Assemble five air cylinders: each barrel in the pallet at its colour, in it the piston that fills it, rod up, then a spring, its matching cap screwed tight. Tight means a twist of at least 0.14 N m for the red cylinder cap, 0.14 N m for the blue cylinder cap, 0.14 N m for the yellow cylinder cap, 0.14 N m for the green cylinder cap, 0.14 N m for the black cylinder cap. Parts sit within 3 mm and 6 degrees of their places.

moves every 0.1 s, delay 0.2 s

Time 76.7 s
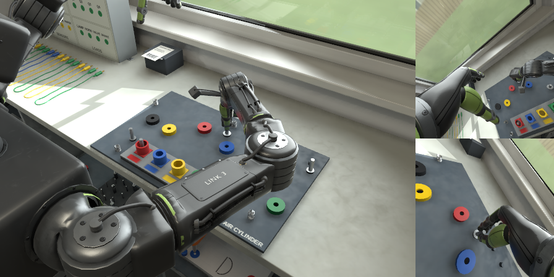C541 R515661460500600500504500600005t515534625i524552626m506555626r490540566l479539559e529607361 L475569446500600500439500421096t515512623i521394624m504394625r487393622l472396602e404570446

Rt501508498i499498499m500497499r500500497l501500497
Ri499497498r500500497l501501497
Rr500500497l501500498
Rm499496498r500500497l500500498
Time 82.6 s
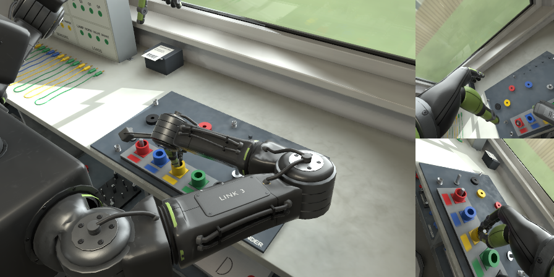C541 R480658417500600505503495600002t515537624i524552625m506556625r490543556l478542551e540603343 L475569446500600500439500421096t515512623i521394624m504394625r487393622l472396602e404570446

R499496500t500496500i500504500m500504500
R499493500t500490500i500514500m500511500r500499502l500499501
R501490499t500489500i499517500m500512500r500497503l500500503
R507487499t500494500i499511500m500507500r500498506l500499503
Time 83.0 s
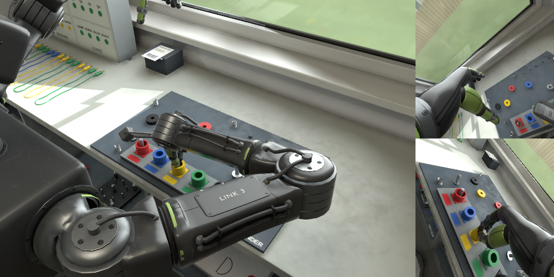C541 R479657417500600505503495600008t515534624i524555625m506559625r490543556l478542551e540602343 L475569446500600500439500421096t515512623i521394624m504394625r487393622l472396602e404570446

R516485499500498500500r500499504l501497504
R529489499499496500500i500499500m500499500r500500503l501498505
R540494499498495500500r500500502e509491471
R547497498498495500500r500500502e509492468
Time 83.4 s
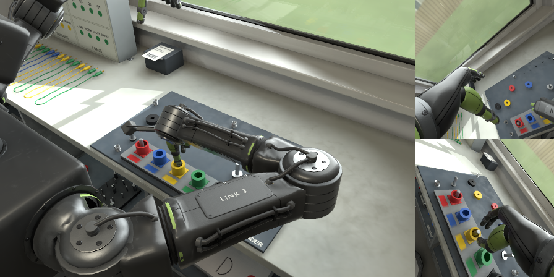C541 R484652416500600505501495600028t515526624i523568625m506568625r490540562l479539555e542599337 L474569446500600500439500421096t515512623i521394624m504394625r487393622l472396602e404570446

R548499498498494500500r500500502l500500502
R547501499498493500500r500500502
R544503499499494500500r500500502
R536503499499496499500
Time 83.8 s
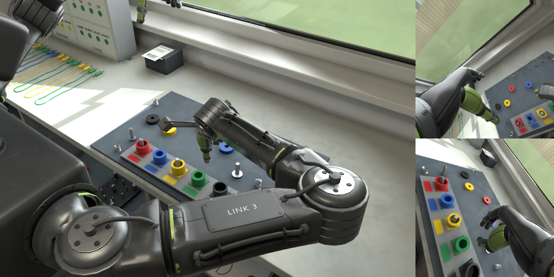C541 R505651416500600501493499600027t515526624i523567625m506568625r490540564l479539559e546597324 L475569446500600500439500421096t515512623i521394624m504394625r487393622l472396602e404570447

R526505499499497499500
R514507499
R505507499500499500500
R501505499
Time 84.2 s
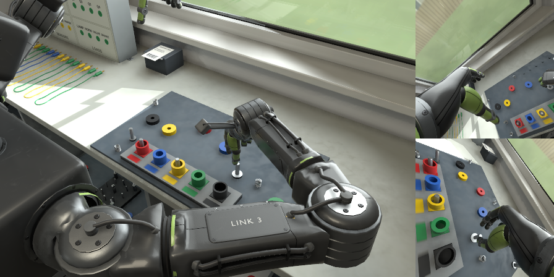C541 R520654415500600500487500599027t515526624i523567625m506568625r490540566l479539560e546598320 L475569446500600500439500421096t515512623i521394624m504394625r487393622l472396602e404570447

R499502499
hold
R498499500
hold
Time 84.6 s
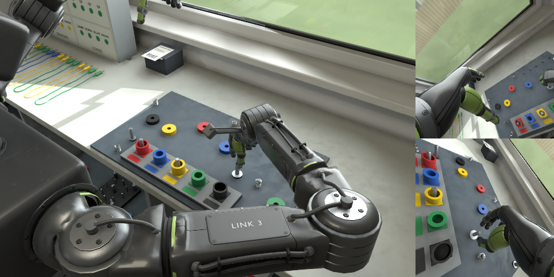C541 R521656415500600500486500599027t515526624i523567625m506568625r490540566l479539560e546599319 L475569446500600500439500421096t515512623i521394624m504394625r487393622l472396602e404570447

hold
R499503500
R499507500
R499511500
R499512500
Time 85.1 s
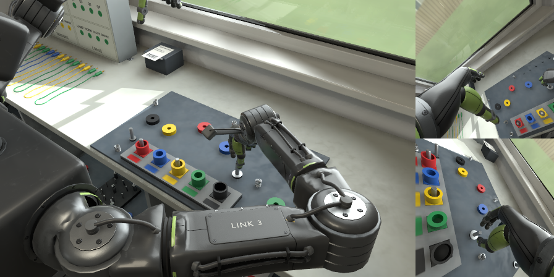C541 R521658416500600500486500599027t515526624i523567625m506568625r490540566l479539560e546600320 L475569446500600500439500421096t515512623i521394624m504394625r487393622l472396602e404570447

R499509500
hold
R499500500
hold
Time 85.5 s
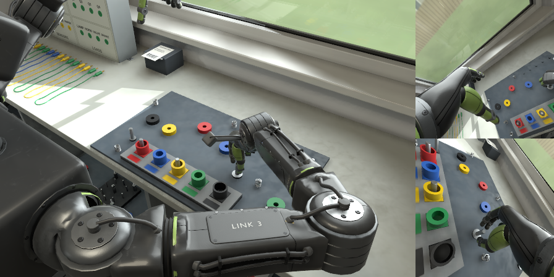C541 R521662416500600500486500599027t515526624i523567625m506568625r490540566l479539560e546602320 L475569446500600500439500421096t515512623i521394624m504394625r487393622l472396602e404570447

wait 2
Rt500504500i500495500m500495500
hold
Rt500504500i500495500m500495500
Rt500504500i500495500m500495500
Ri500495500m500495500
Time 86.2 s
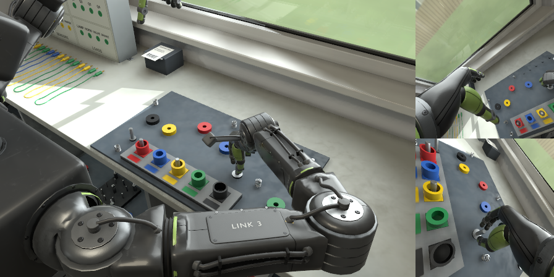C541 R521662416500600500486500599019t515529624i523563625m506563625r490540566l479539560e546602320 L475569446500600500439500421096t515512623i521394624m504394625r487393622l472396602e404570447

Rt500503500i500494500m500495500
Rt500503500i500494500m500495500
Rt500504500i500494500m500495500
Ri500494500m500495500
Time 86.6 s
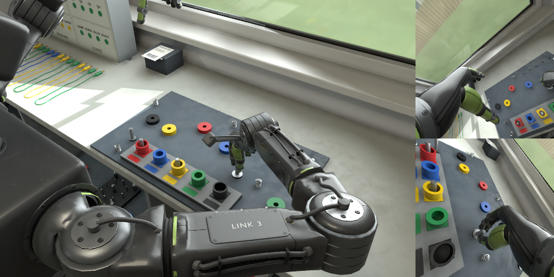C541 R521662416500600500486500599011t515532624i524558626m506558625r490540566l479539560e546602320 L475569446500600500439500421096t515512623i521394624m504394625r487393622l472396602e404570447

Rt500501500i500498499m500499499
Rt500505498i499497498m500498498r500500499l500500499
Rt501510496i498495497m500496497r500500497l501500497
Ri499499498
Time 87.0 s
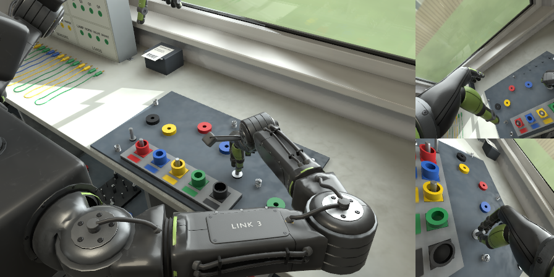C541 R521662416500600500486500599005t515533625i524552626m506555626r490540566l479539560e546602320 L475569446500600500439500421096t515512623i521394624m504394625r487393622l472396602e404570447

Rt502509498i500501499m500497499r500500497
Rt502508498r500500497l501500497
Rt501506499i500498499
Rt500506498i499496498r500500497
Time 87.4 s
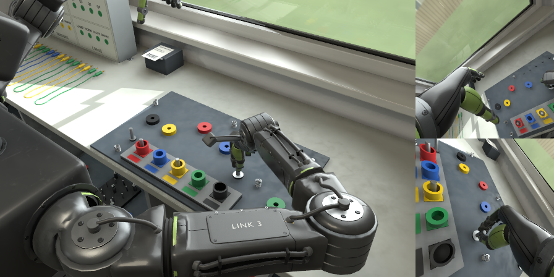C541 R521662416500600500486500599004t516535624i523553625m506555625r490540562l479539557e546602320 L475569446500600500439500421096t515512623i521394624m504394625r487393622l472396602e404570447

R499496499r500500497l500500498
R499492499l500500498
R497484498t500507498i499497499m500496498r499501498l500501498
R495475495e500487496 Le500500499
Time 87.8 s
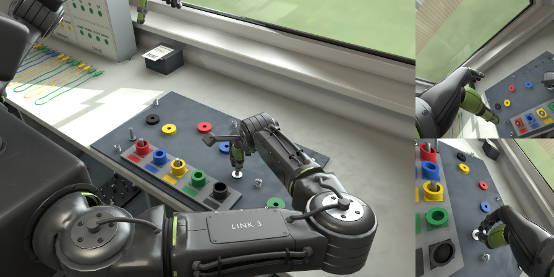C541 R521661416500600500486500599004t516535624i524553625m506555625r491540559l479539554e546602320 L475569446500600500439500421096t515512623i521394624m504394625r487393622l472396602e404570447

R490470486l500501499
R483471473r500501499l500501499
R478478465t500508498i499496499m499495498
R477488462t500509497m499494497r500501499l500501499
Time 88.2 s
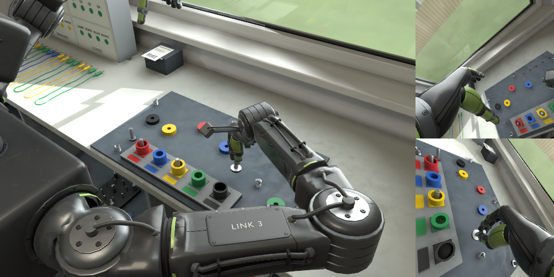C541 R518651411500600500486500599004t516535624i523553625m507555625r490540557l479540552e547596314 L475569446500600500439500421096t515512623i521394624m504394625r487393622l472396602e404570446

R480497468r500502499
R487504480i499495498
R493506490
R496505497
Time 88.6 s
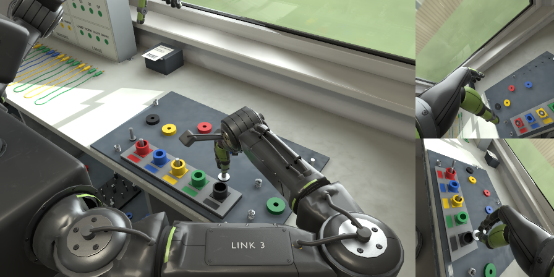C541 R509647397500600501486499599003t516536624i523553625m506555625r490542556l478541551e546596304 L475569446500600500439500421096t515512623i521394624m504394625r487393622l472396602e404570446

hold
R498501500
hold
hold
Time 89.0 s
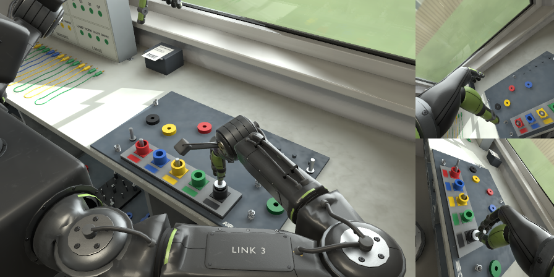C541 R508649396500600500486500599003t516536624i524552625m506554625r490543556l478541551e546597304 L475569446500600500439500421096t515512623i521394624m504394625r487393622l472396602e404570446

hold
R499499500
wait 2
R499499499501500499500
R499499500503500499500
R498500500504500499500
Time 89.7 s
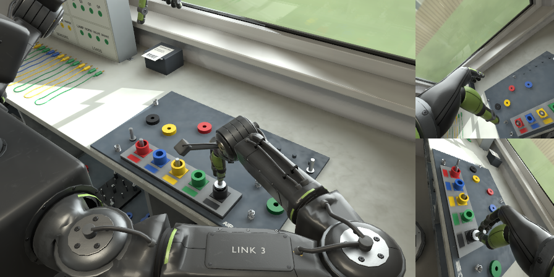C541 R508649396500600500486500599003t516536624i524552625m506554625r490543556l478541551e546597304 L475569446500600500439500421096t515512623i521394624m504394625r487393622l472396602e404570446

R498501500505500498500
hold
Rt499509498i499497499
R499499500
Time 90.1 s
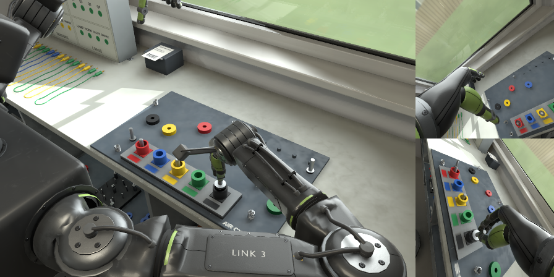C541 R508650396502600506486494599003t516536624i524552625m506554625r490543556l478541551e546598302 L475569446500600500439500421096t515512623i521394624m504394625r487393622l472396602e404570446

hold
hold
R498500500501500500500
hold
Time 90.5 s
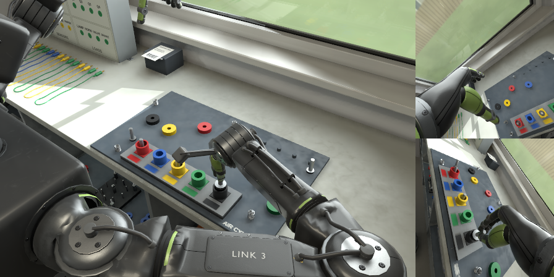C541 R508650396502600506486494599003t515536624i523553625m506555625r490543556l478541551e546598302 L475569446500600500439500421096t515512623i521394624m504394625r487393622l472396602e404570446

R499501499
R499502500
R499502500e500498501
R498502500
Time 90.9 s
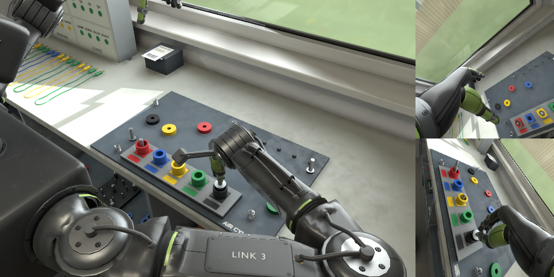C541 R508651396502600507486493599003t515536624i523553625m506555625r490543556l478541551e546599301 L475569446500600500439500421096t515512623i521394624m504394625r487393622l472396602e404570446

R498502499
R499503499
hold
hold
